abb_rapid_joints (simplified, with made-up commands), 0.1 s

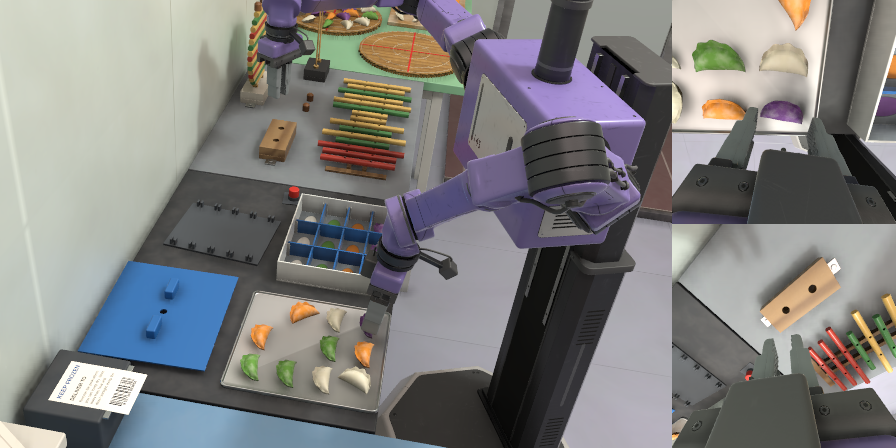R joints 153 82 31 107 61 112 -146, 440 -440 162, 0 0 -100, -77 -64 0, 18. L joints 138 36 27 137 -77 -46 64, 364 169 40, 12 -7 -99, -50 -87 0, 59. Torso joints 682. Base. Camera 726 1117 926, -23 -79 -57, -97 22 9
T_ROB_R: MoveAbsJ [153.3,82.1,31.1,106.8,61.1,112.4,-145.7], v10, fine, tool0;
T_ROB_R: g_MoveTo 18.1;
T_ROB_L: MoveAbsJ [138.3,36.5,26.8,137.4,-77.5,-46.1,64.3], v10, fine, tool0;
T_ROB_L: g_MoveTo 58.8;
Set_torso [682.1];
Set_base [0.0,0.0,0.0];

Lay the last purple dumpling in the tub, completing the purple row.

T_ROB_L: MoveAbsJ [134.8,35.7,27.1,135.5,-80.5,-45.1,64.6], v150, fine, tool0;
Set_base [-0.2,0.0,0.0];
